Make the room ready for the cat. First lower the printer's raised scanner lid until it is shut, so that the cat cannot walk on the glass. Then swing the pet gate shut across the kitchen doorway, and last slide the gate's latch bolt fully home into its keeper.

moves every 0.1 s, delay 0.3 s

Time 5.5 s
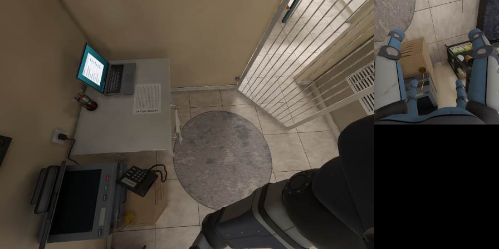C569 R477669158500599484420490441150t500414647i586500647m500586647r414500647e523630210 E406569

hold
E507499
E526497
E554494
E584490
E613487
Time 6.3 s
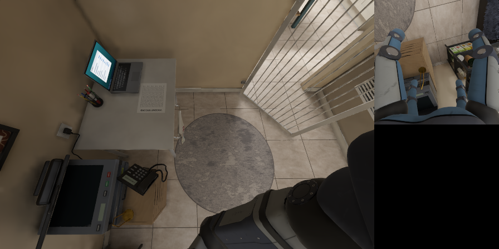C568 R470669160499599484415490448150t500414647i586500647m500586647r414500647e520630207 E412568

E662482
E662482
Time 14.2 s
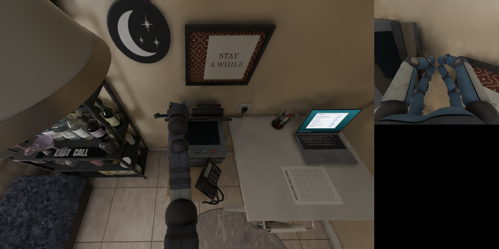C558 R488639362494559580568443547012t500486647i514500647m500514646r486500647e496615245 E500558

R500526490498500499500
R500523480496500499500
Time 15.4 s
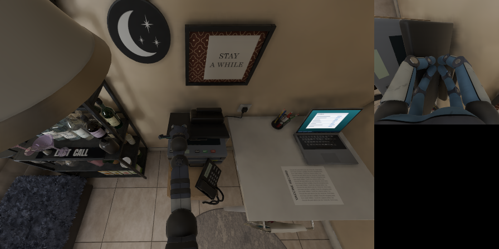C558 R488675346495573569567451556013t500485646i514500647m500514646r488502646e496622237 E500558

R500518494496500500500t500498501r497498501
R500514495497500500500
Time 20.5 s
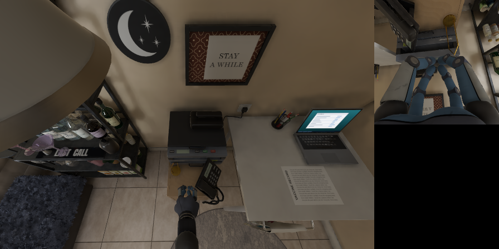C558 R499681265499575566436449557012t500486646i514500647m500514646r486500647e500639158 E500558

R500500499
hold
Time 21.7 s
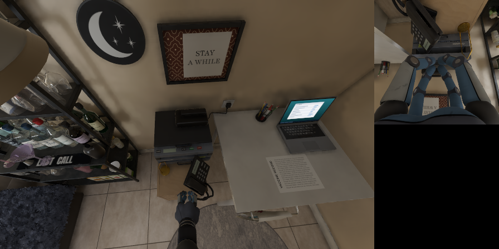C558 R500681261500575566429454553012t500486646i514500647m500514646r486500647e499637154 E500558

B478444428
B477441424
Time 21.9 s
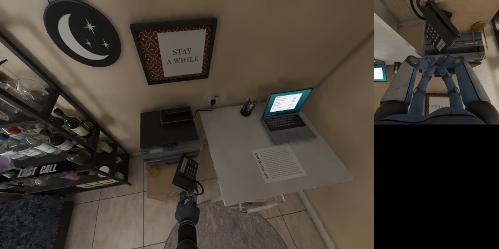C558 R500681261500575566429454553012t500486646i514500647m500514646r486500647e498637154 E500558

B476439421
B475438419
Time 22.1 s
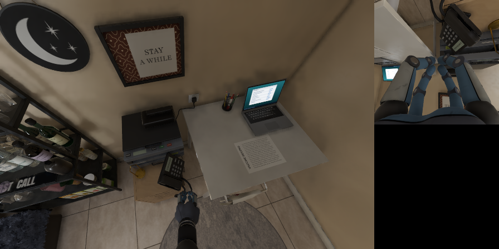C558 R500681261500575566429454553012t500486646i514500647m500514646r486500647e498637154 E500558

B475438419
B476438420
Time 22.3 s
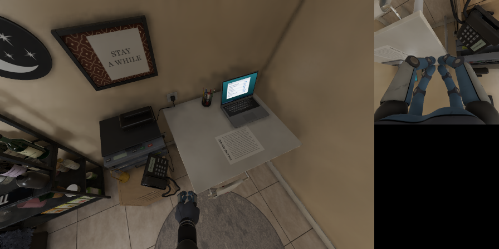C558 R500681261500575566429454553012t500486646i514500647m500514646r486500647e497637154 E500558

B477439421
B477441424
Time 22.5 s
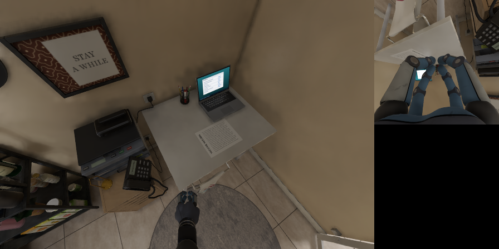C558 R500681261500575566429454553012t500486646i514500647m500514646r486500647e497637154 E500558

B478445428
B480449434
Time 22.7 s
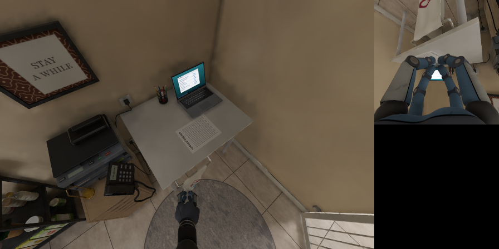C558 R500681261500575566429454553012t500486646i514500647m500514646r486500647e497637154 E500558

B483453440
B485458447
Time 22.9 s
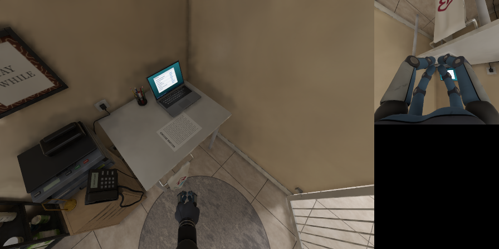C558 R500681261500575566429454553012t500486646i514500647m500514646r486500647e498637154 E500558

B487464455
B490471463
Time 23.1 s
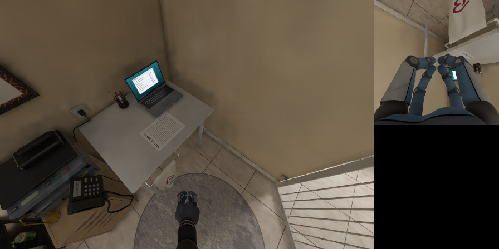C558 R500681261500575566429454553012t500486646i514500647m500514646r486500647e498637154 E500558

B493478472
B495486481
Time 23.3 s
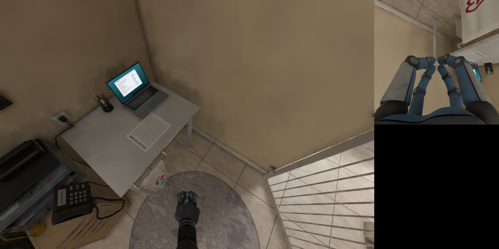C558 R500681261500575566429454553012t500486646i514500647m500514646r486500647e498637154 E500558

B498493491
B501497495
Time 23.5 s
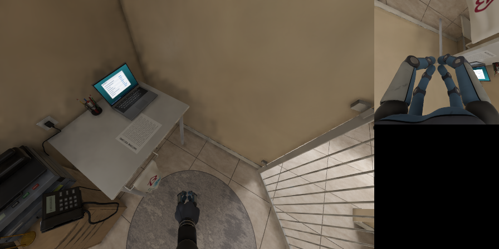C558 R500681261500575566429454553012t500486646i514500647m500514646r486500647e499637153 E500558

R500500501 B506494490
B511488481
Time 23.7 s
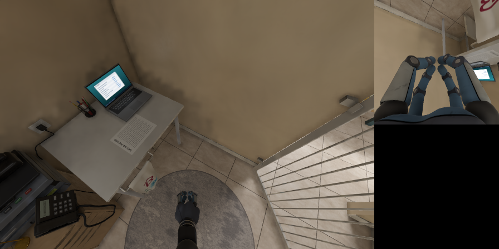C558 R500681261500575566429454553012t500486646i514500647m500514646r486500647e500637153 E500558

B516482471
B520476462
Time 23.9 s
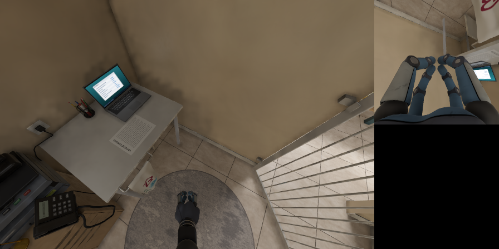C558 R500681261500575566429453553012t500486646i514500647m500514646r486500647e500637153 E500558

B524471453
B527466446
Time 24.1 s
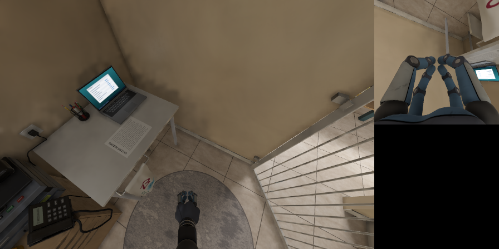C558 R500681261500575566429454553012t500486646i514500647m500514646r486500647e499637152 E500558

B530462439
B533458433
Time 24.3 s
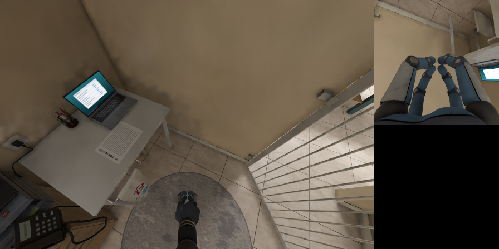C558 R500681261500575566429454553012t500486646i514500647m500514646r486500647e499637152 E500558

B536454428
B538452424
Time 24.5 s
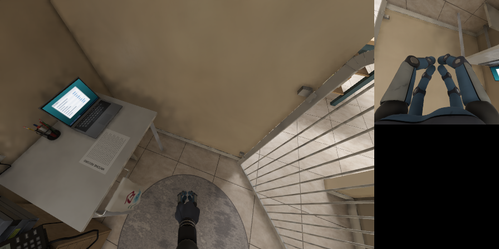C558 R500681261500575566429453553012t500486646i514500647m500514646r486500647e499637151 E500558

B539450421
B539449420
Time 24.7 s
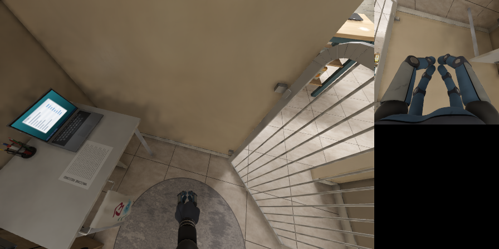C558 R500681261500575566429453553012t500486646i514500647m500514646r486500647e498637151 E500558

B540448419
B540449419
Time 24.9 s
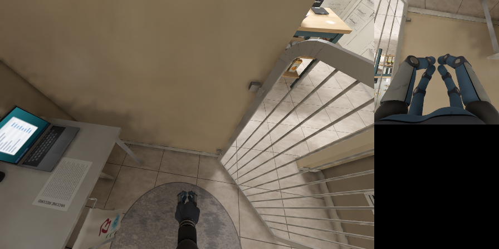C558 R500681261500575566429453553012t500486646i514500647m500514646r486500647e498637151 E500558

B539450421
B537452424
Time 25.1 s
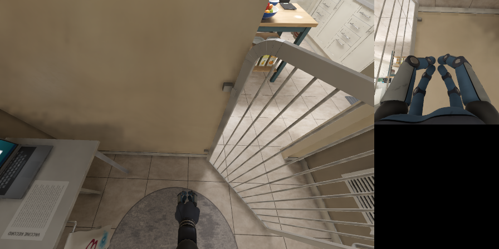C558 R500681261500575566429453553012t500486646i514500647m500514646r486500647e498637151 E500558

B536454428
B534457432
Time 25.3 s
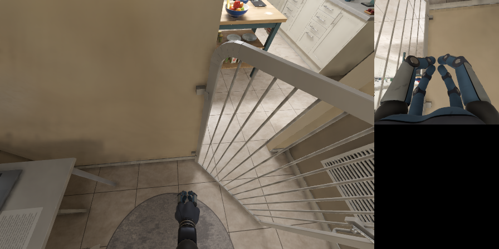C558 R500681261500575566429453553012t500486646i514500647m500514646r486500647e498637151 E500558

B531461438
B527466445
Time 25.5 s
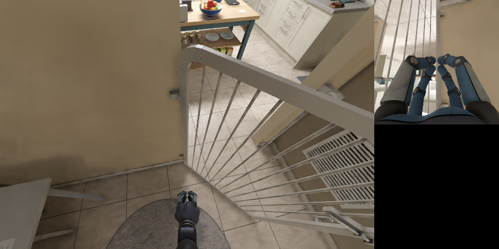C558 R500681261500575566429453553012t500486646i514500647m500514646r486500647e498637151 E500558

B524471452
B521476460
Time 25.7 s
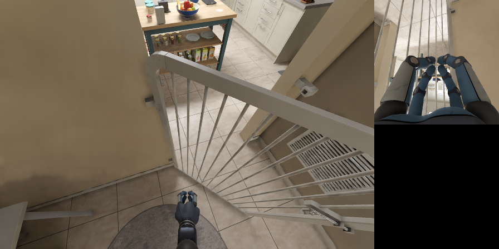C558 R500681261500575566429453553012t500486646i514500647m500514646r486500647e499637151 E500558

B516481469
B511486478
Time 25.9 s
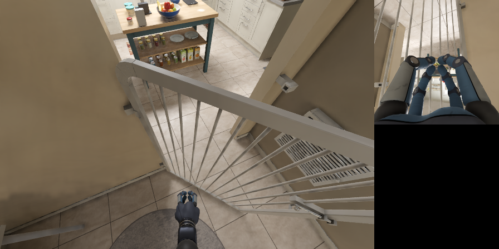C558 R500681261500575566429453553012t500486646i514500647m500514646r486500647e499637152 E500558

B507492487
hold
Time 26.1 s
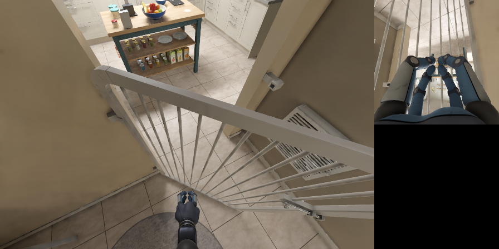C558 R500681261500575566429453553012t500486646i514500647m500514646r486500647e499637152 E500558

hold
hold
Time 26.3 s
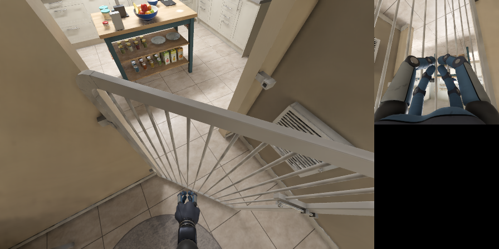C558 R500681261500575566429454553012t500486646i514500647m500514646r486500647e500637153 E500558

hold
hold
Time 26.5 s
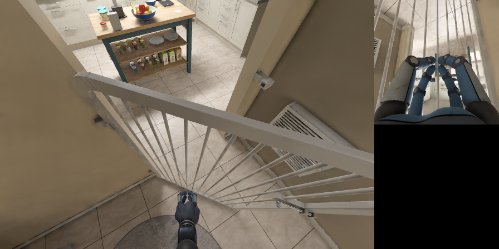C558 R500681261500575566429454553012t500486646i514500647m500514646r486500647e500637153 E500558

R495497509500499500500
R490493520500498500500
R485488531501497500500
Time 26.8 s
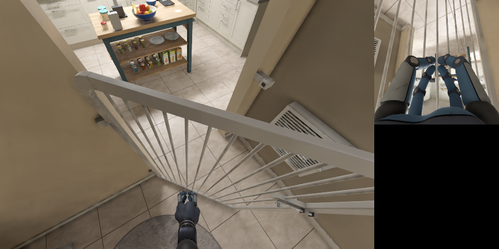C558 R500681261500575566429454553012t500486646i514500647m500514646r486500647e500637153 E500558

R481486536501496500500
R481486538501496500500
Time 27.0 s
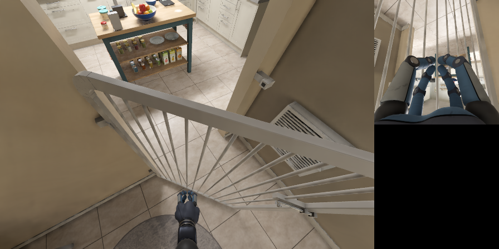C558 R499681262500575566429454553012t500486646i514500647m500514646r486500647e501638155 E500558

R483487536500496500500
R489491529500497500500
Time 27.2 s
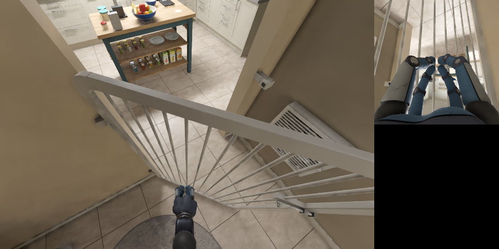C558 R496678269498575566428453551012t500486646i514500647m500514646r486500647e502640161 E500558

R496494523
R502498519
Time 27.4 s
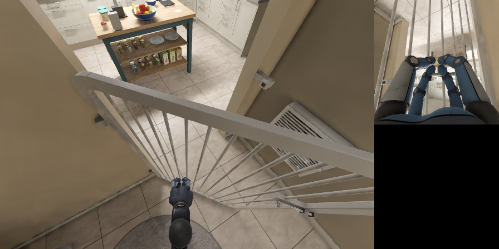C558 R492675277496574567426453548012t500486646i514500647m500514646r486500647e502642170 E500558

R505499519
R508500520501501500500
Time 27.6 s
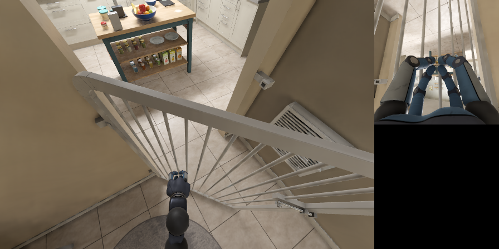C558 R489673284495574567425453547012t500486646i514500647m500514646r486500647e501642178 E500558

R509500521501503500500
R510499526501504501500
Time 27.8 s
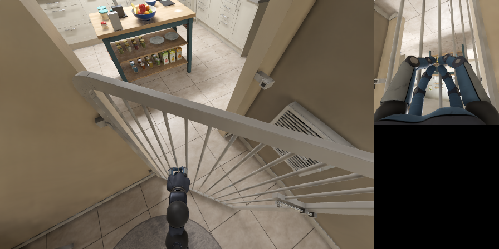C558 R489672288495574567425453547012t500486646i514500647m500514646r486500647e500642182 E500558

R510499530501504501500r494498501
R510500530501504500500r493498502
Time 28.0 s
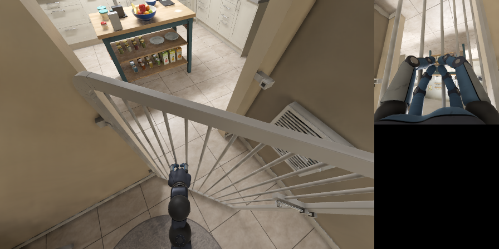C558 R491672292495574567425453547012t500486646i514500647m500514646r489500646e500642186 E500558

R509500529501503500500r493498502
R507499529
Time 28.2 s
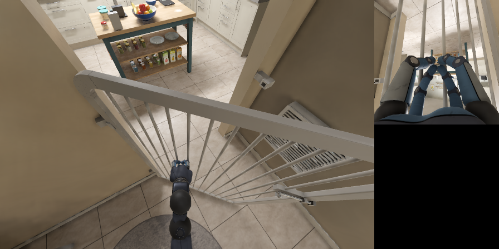C558 R493672297497574568427452548012t500486646i514500647m500514646r490501645e499642190 E500558

R507499528501500500500r495499501
R505500529502500500500r496499501
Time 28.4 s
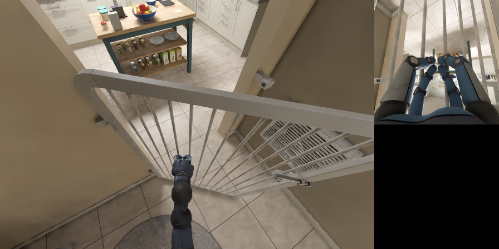C558 R495672304499573568428452550012t500486646i514500647m500514646r488501646e499641196 E500558

R504500529502499500500
R502499529r496499502
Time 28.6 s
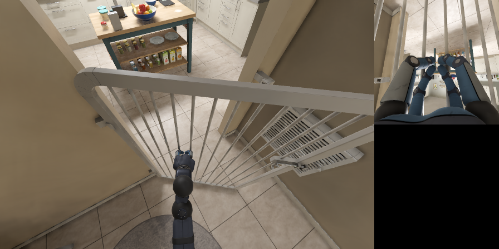C558 R496672310499573569429452551012t500486646i514500647m500514646r486500646e499640202 E500558

R502499527501498501500r496499502
R501500526501497501500
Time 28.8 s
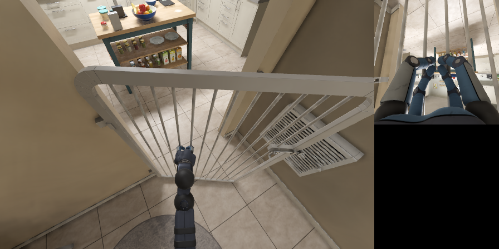C558 R497672316499572570429451550012t500486646i514500647m500514646r486500646e499639207 E500558

R500500524501497500500
R498500523501497500500r498500501
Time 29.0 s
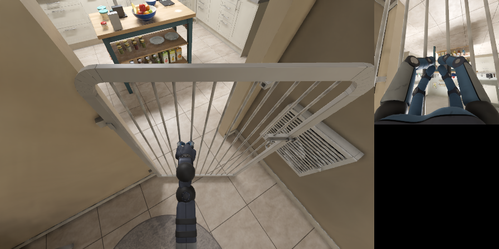C558 R498672323499571570428451549012t500486646i514500647m500514646r485500646e499637212 E500558

R498500521501497500500r500500501
R498500519501496500500r502501499
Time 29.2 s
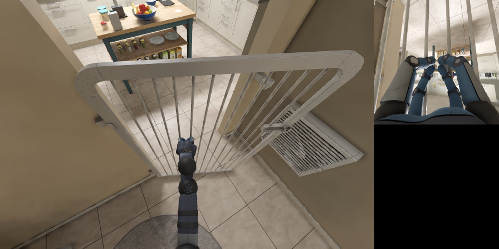C558 R498672328497571571427450547012t500486646i514500647m500514646r484499647e500635217 E500558

R497499518501496500500
R497499517501497500500r502501499
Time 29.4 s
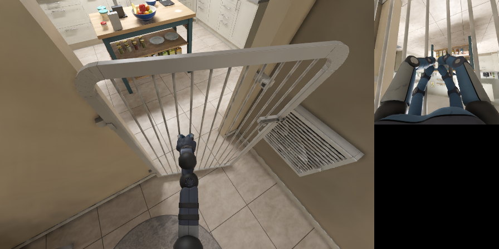C558 R497672333495570571426449545012t500486646i514500647m500514646r483499648e501632222 E500558

R496500515501497500500
R496500514500497500500r501501500
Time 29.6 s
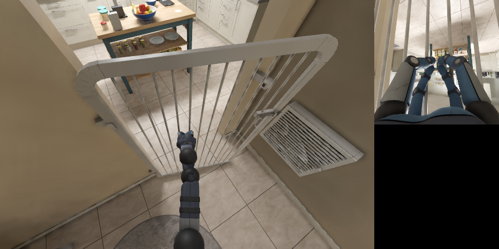C558 R497672338494570572425449543012t500486646i514500647m500514646r483499648e501630226 E500558

R496500512500497500500m500502501
R497499511501497500500
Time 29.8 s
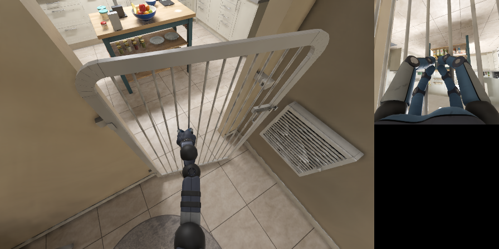C558 R496672341492569572424449541011t500486646i514500647m500513646r485499647e502628230 E500558

R497500509
R498500508500498500500m501502501
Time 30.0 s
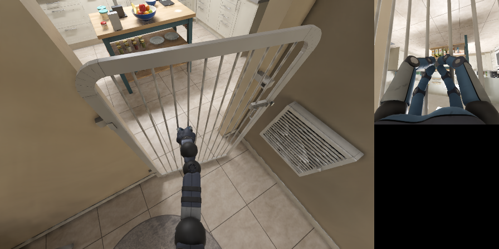C558 R495672344490569572423449539011t500486646i514500647m500513646r485500647e502626233 E500558

R498500506
R499500504500499500500
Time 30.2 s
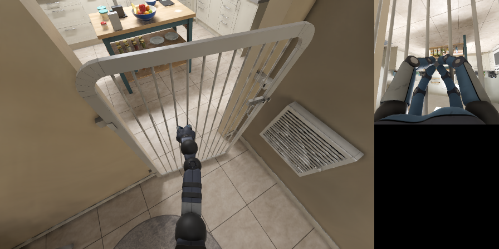C558 R495672347488568572422448536011t500486646i514500647m500513646r486500647e503624235 E500558

R499500501
hold
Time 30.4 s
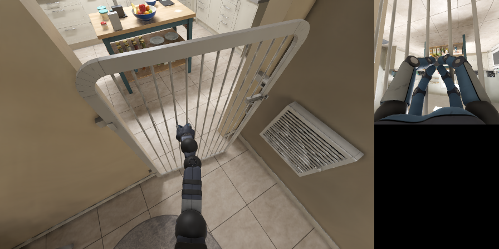C558 R494672349487568572422448535012t500486646i514500647m499514646r486500647e503622237 E500558

hold
Rm500499500
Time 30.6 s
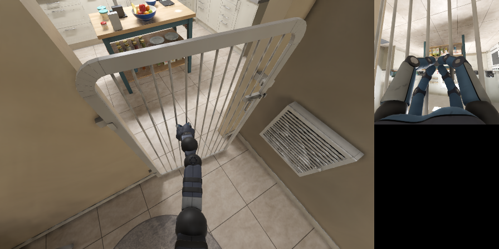C558 R494672349487568572422448535012t500486646i514500647m500514647r486500647e503621238 E500558

R499500502
R498500504
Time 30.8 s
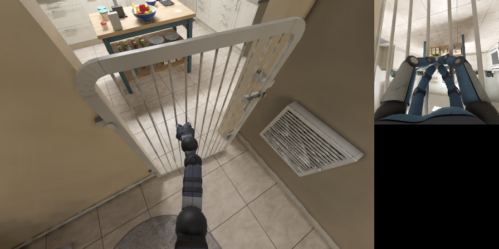C558 R494672350487568572422448535013t500486646i514500647m500515647r486500647e503621238 E500558

R498500505
R498500504m500502500
R497500504
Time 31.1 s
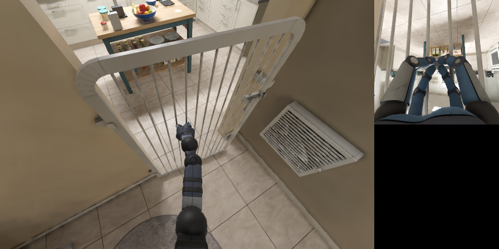C558 R494672350487568572422448535012t500486646i514500647m500514647r486500647e503621239 E500558

R497499505m500504501
R497499505
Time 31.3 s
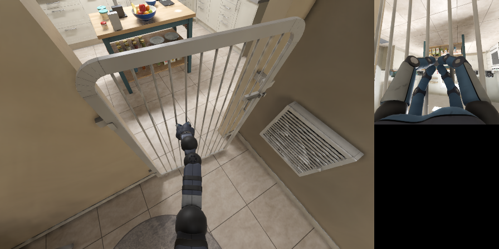C558 R493672351487568572422448535010t500486646i514500647m500512646r486500647e503620240 E500558

R497499505m500505502
R497500505m500505502
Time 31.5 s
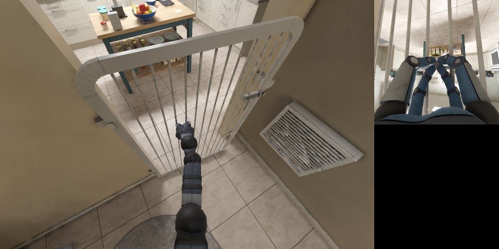C558 R493672351487568572422448535009t500486646i514500647m500511645r486500647e502619241 E500558

R497500505m500505502
R497500505
